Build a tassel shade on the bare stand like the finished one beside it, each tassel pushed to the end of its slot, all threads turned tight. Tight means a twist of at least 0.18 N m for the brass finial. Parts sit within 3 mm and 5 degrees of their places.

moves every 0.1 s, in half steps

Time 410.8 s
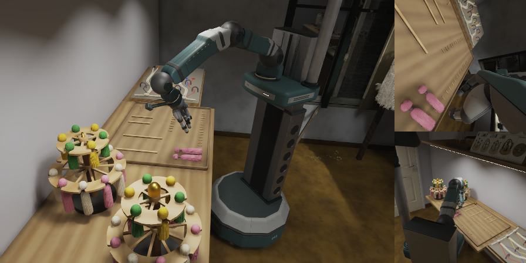C531 R498630482542588478519515597020t515522624i515571625m507544574e536545521

R500542500e500542500
R500550500e500548498
R500552500e498548498
R500546500e500544498
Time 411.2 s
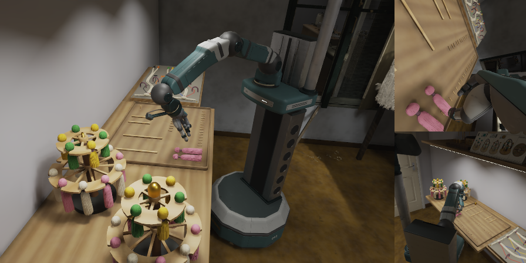C531 R498641481542588478519515597020t515522624i515571625m507544574e536554521

R500534500e502538500
Re502522502
R500502500
hold
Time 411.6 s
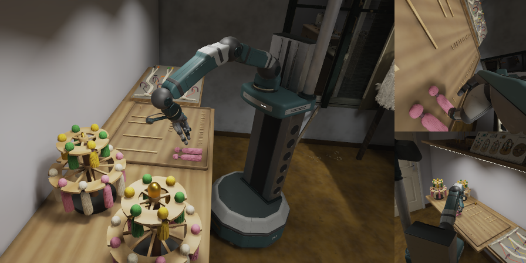C531 R498643481542588478519515597020t515522624i515571625m507544574e536559521

hold
hold
R506512498
R510524496500498500500
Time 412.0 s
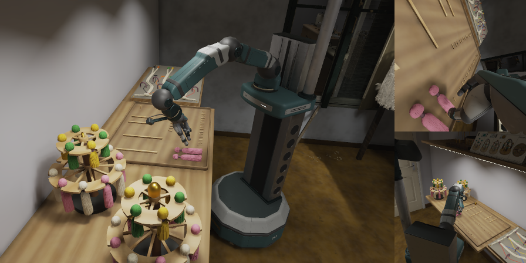C531 R499645481541588478519515597020t515522624i515571625m507544574e536560521

R514536494
R516540492500496500500
R514536492
R512530494500498500500
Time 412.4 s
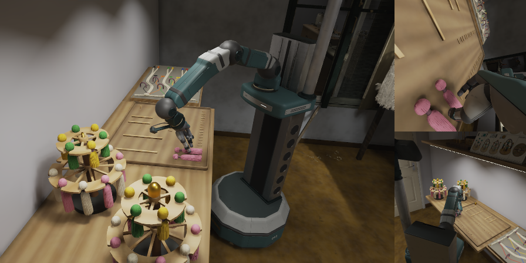C531 R502653480542588479517515597020t515522624i515571625m507544574e537562518

R508522496
R506514498
hold
hold
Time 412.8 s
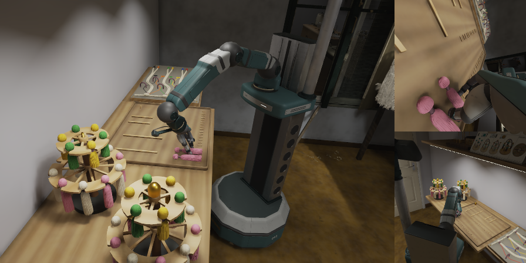C531 R503655479542588480516515598020t515522624i515571625m507544574e537564517

hold
Rt500505500i500496500
hold
hold
Rt500504500i500496500
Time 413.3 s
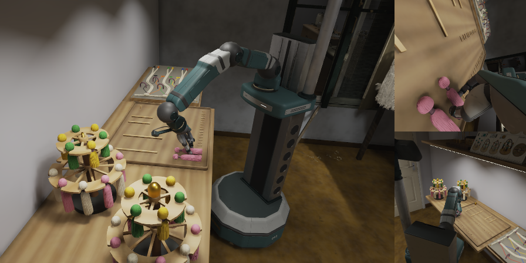C531 R503655479542588479516515598014t516527624i515568625m507544574e537564518

Rt500504500i500496500
Ri500496500
Rt500499500i499500500
Rt500504499i501496499m500500499
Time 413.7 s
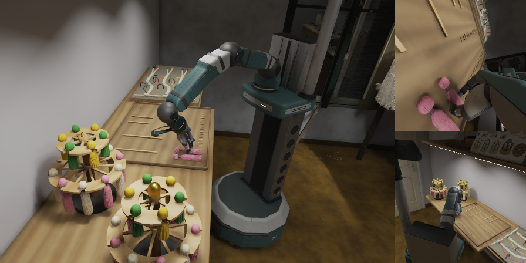C531 R503655479542588479516515598011t515528624i515566625m507544574e537564518

Rt500509497i501491497m500500497
Rt501513496i502488496
Rm500500497
Rt501511497i502489497m500500497
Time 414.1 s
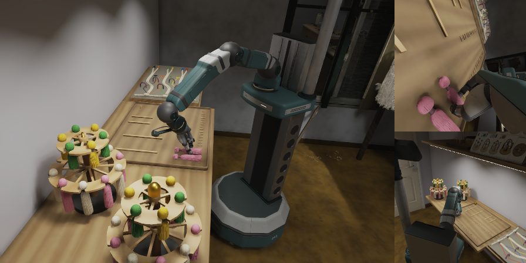C531 R503655479542588479516515598008t516531624i516564625m507544571e537564518

Rm500500497
Rm500500497
Rm500500497
R500498500
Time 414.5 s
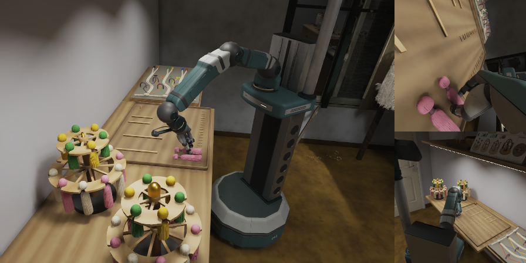C531 R503655479542588479516515598008t515531624i516564625m507544567e537564518

R500488500m500500497
R496474498498498500500
R482456488488494506500m500500497
R462444478476490512500
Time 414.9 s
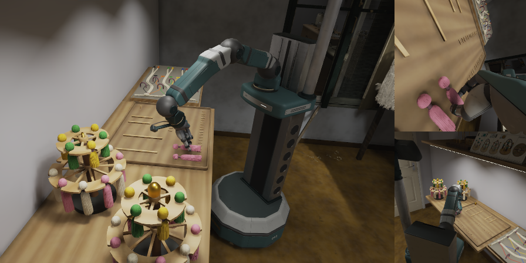C531 R501649477540588476513521597008t515531624i516564625m507544564e538561519

R438448464464484520500
R418462454456478528500m500501499
R404482450452474534500
R398494450454472538500
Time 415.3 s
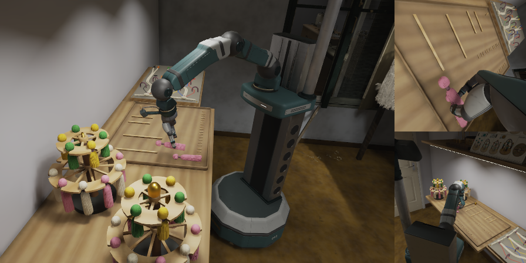C531 R483642467529584455491550586009t515531624i516564625m507545563e538554523

R398502450456470542500
R396502452460470544500
R396498456462472548500
R394492460466472552500
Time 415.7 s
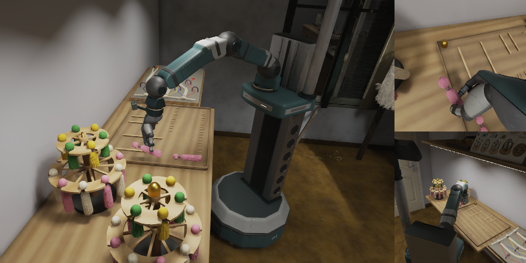C531 R461641457515576437457562565009t515531624i516564625m507545563e535555525

R396486466470472554500
R398482472474474556500
R402480478476476558500
R404480486480478560500
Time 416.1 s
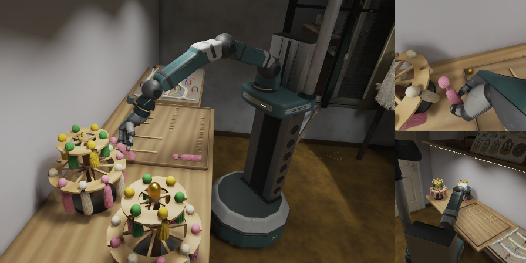C531 R440637451500567426424548543009t515531624i516564625m507545563e532558527

R410482492484478562500
R414488496486482564500
R420506500488484566500
R432522500492486564500
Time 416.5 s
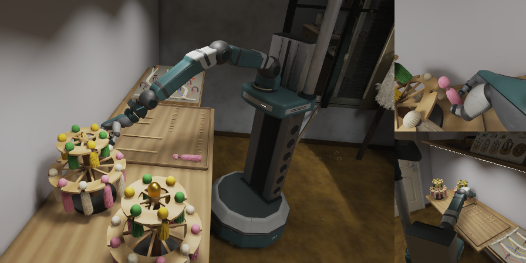C531 R423635449483557420405512529009t515531624i516564625m507545563e527565529

R456526486494490548500
R478518472496492528500
R494508476498496512500
R498504492
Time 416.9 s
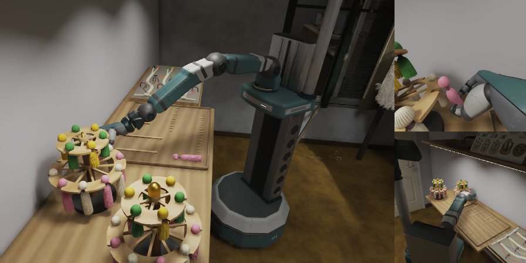C531 R418638445477552418403496524009t515531624i516564625m507545563e525577527

R498502502498500502500
R500502502
hold
Rt502511497
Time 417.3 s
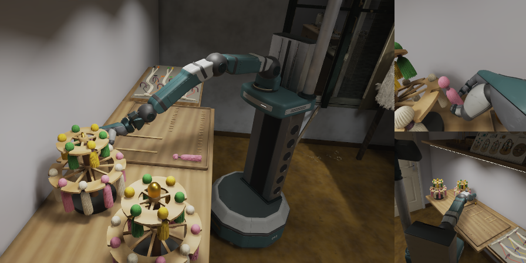C531 R418638445477551417403495524009t515531624i516564625m507545563e525578527

R500502494
R500504488498500498500
R502504480
R504500476498498498500
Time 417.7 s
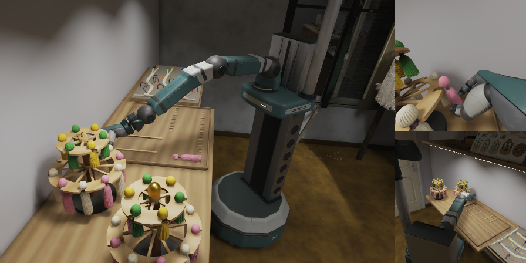C531 R418639442478551417403496524009t516531624i516564625m507545563e525580526

R506500474
R506500474500498498500
R508500478500498498500
R512500484502498496500
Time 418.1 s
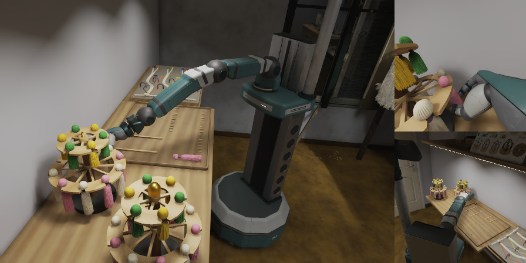C531 R420639437480551416402498522009t516531624i516564625m507545563e526584525

R520498492502498494500
R528498498502500492500
R532500500500500492500
R532500500500500492500
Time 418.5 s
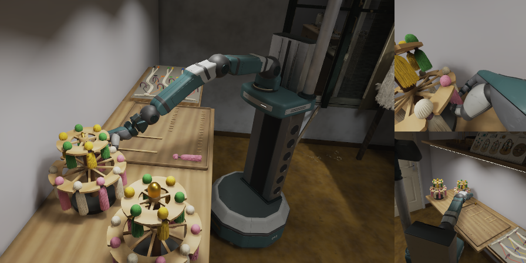C531 R426639437483553417402503522009t517531624i516564625m507545563e527578524

R532500496500500492500
R532500494500498492500
R532500492500498492500
R532500490498500492500
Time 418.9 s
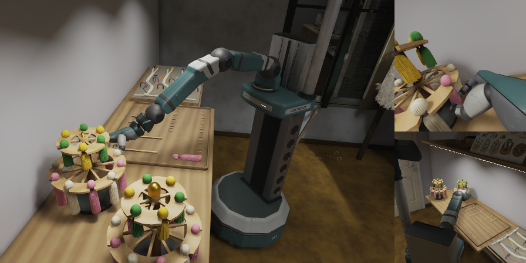C531 R432639435487553416403509521009t517531624i516564625m507545563e529571523

R530500488496500492500
R530500486496500492500
R530502484494500492500
R528500482494502492500
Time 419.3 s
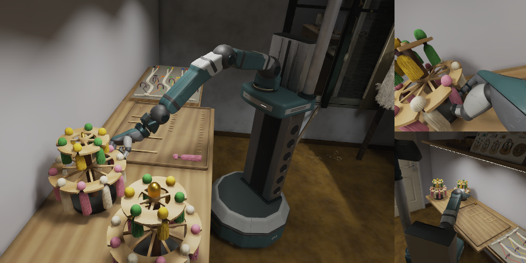C531 R439639433489551414403515521009t517531624i516564625m507545563e532568522

R526502480492502490500
R524502478490502492500
R524502478490502492500
R522502476490502492500
